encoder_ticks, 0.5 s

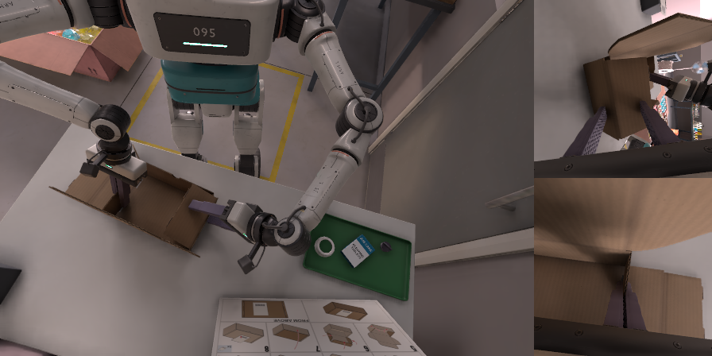R joints 108 46 -123 127 -115 75 112, 434 -234 818, 35 -18 -92, -45 -89 1, 2. L joints 84 24 -95 61 -35 76 -1, 491 -6 889, -36 -73 -58, -26 -52 82, 64. Torso joints 289. Base. Camera 682 66 1548, -40 13 -91, 5 99 12
3274,2573,654,3493,745,2899,3318,2,3007,2316,969,2739,1646,2914,2039,64,289,0,0,2048

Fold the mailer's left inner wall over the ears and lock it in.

3252,2561,641,3466,738,2883,3305,0,3151,2353,853,3010,1448,2673,2282,55,287,0,0,2048
